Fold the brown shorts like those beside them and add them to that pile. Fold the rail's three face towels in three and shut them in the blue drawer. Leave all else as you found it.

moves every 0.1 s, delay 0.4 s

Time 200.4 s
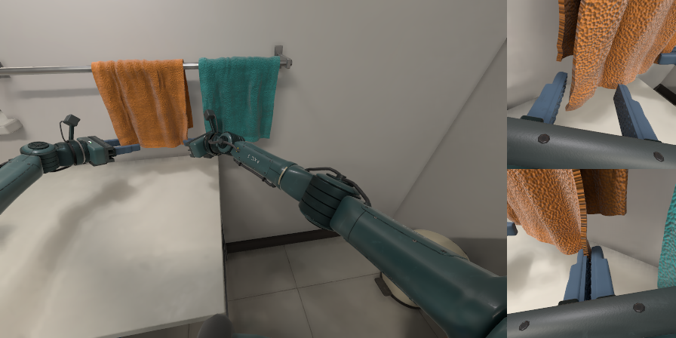C536 R440586400422528555558500582003e533566314 L401584395555528579582500443054e392563279

hold
hold
hold
L500500500500500500494
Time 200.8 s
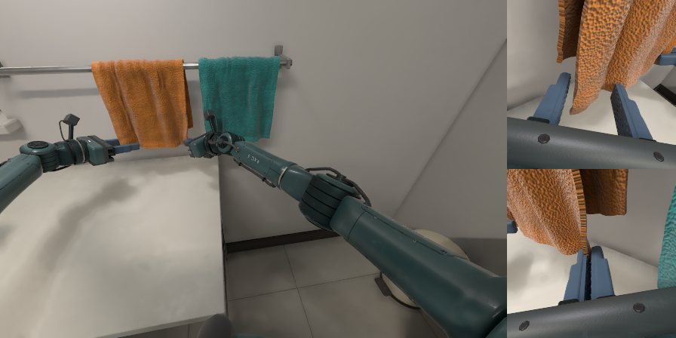C536 R440586400422528555558500582003e533566314 L401584395555528579582500443047e392562279

hold
hold
hold
L500500500500500500493
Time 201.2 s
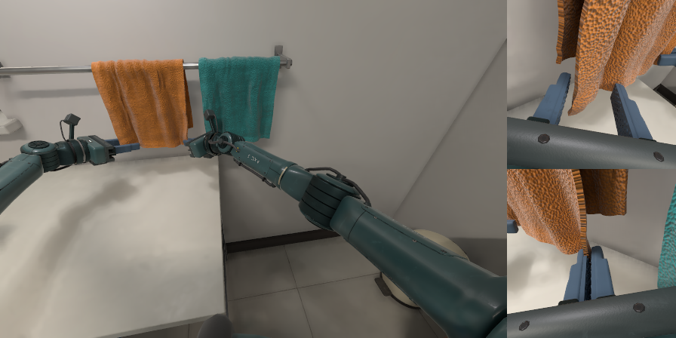C536 R440586400422528555558500582003e533566314 L402584395555528579582500443047e392562279

hold
L500500501
hold
L501500500500500500493
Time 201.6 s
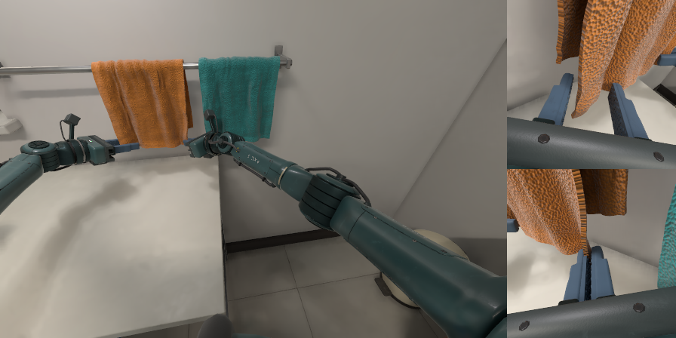C536 R440586400422528555558500582003e533566314 L402584395555528579582500443037e392562279

L500501500
L500501500
hold
L500500500500500500493
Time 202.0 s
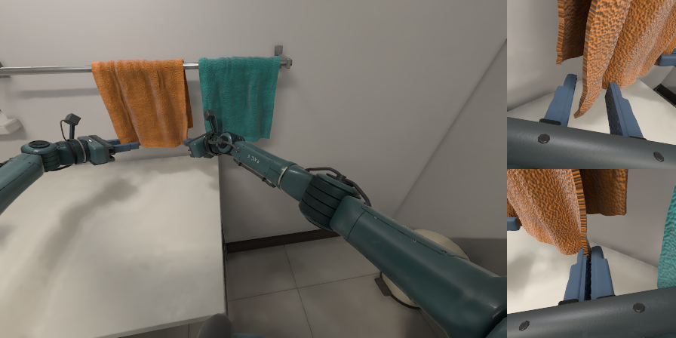C536 R440586400422528555558500582003e533566314 L402584395555528579582500443030e393562280

hold
L500500501500500499494
L501500501
L501500501500500500500
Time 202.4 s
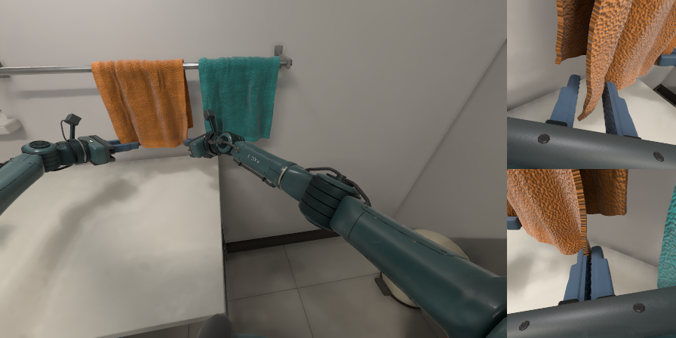C536 R440586400422528555558500582003e533566314 L402584395555528579582500443023e393562280

hold
hold
L500500500500500500495
hold
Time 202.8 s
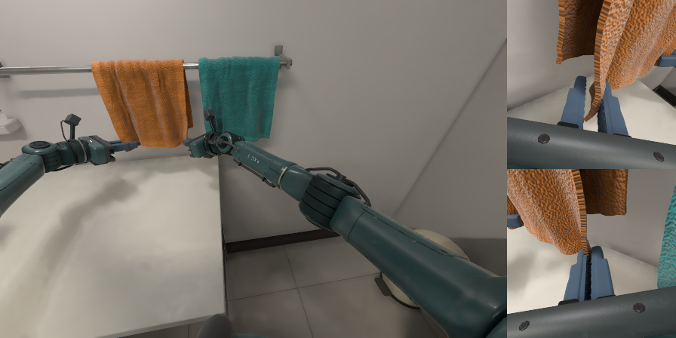C536 R440586400422528555558500582003e533566314 L402584395555527579582500443014e393563280

L500500500500500500497
hold
hold
hold
L501500501
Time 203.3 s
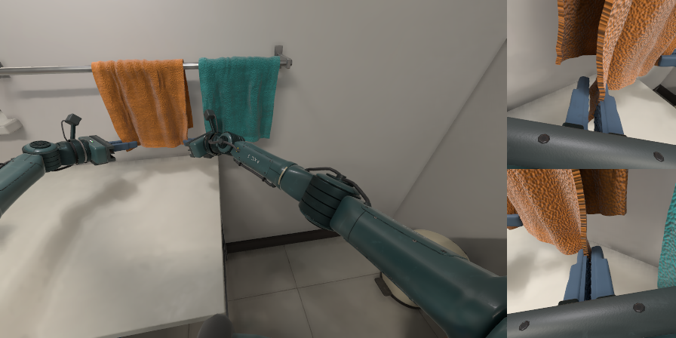C536 R440586400422528555558500582003e533566314 L402584395555527579582500443005e393562280

L501500501500500500490
hold
hold
hold
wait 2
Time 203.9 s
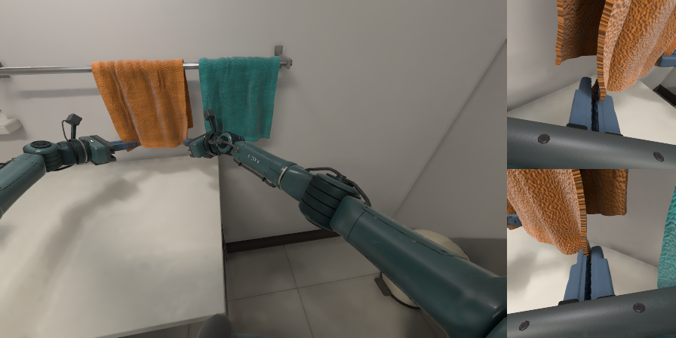C536 R440586400422528555558500582003e533566314 L402584396555527579582500443003e393562280

hold
R502497495497499500500 L501499492497500500500
R504494487493498499500 L502498483492500499500
R507491479488497499500 L502495474488500498500
R508489473485496498500e531488510 L504492469486500497500e473483474
R509487470484495498500e529486508 L504490467484500497500e474478474
R508485469484495498500 L504489466484500497500e479479479
R507483470484496499500 L504487468484500497500e484480481
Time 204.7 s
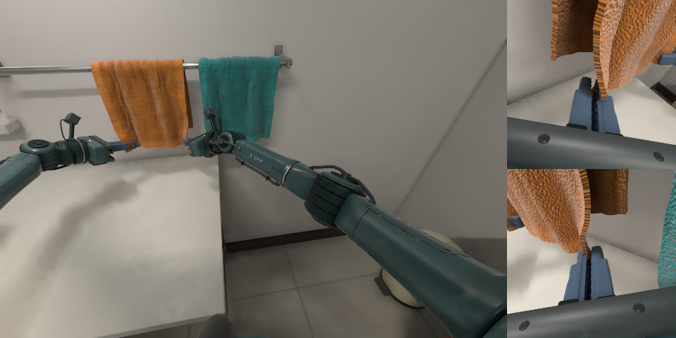C536 R441585398421531553557504582003e537566315 L403584392555531577582497443003e389562276

R507481471484497498500 L503485469484500498500e487480482
R507478470485499498500 L504481469485499498500e488479483
R506476470486499498500 L503478469486499498500
R506473470486499498500 L503473470486499498500
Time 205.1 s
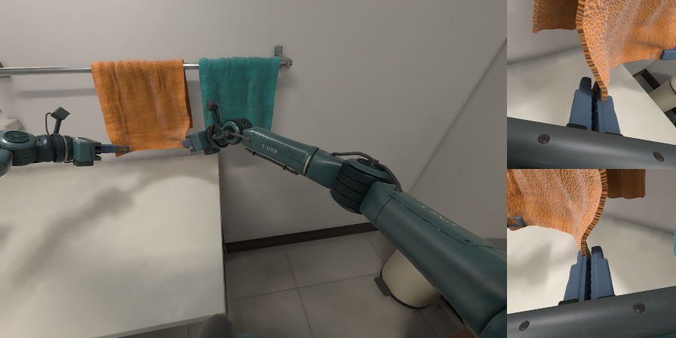C536 R444581386419543540552520583003e549561319 L404580379556545569582481446003e379555266

R506472471486500498500 L503471471486498499500
R506471472486500498500 L503470473486498499500
R506470475487499498500 L503470475486498498500
R505469477488499498500 L503470478487499498500
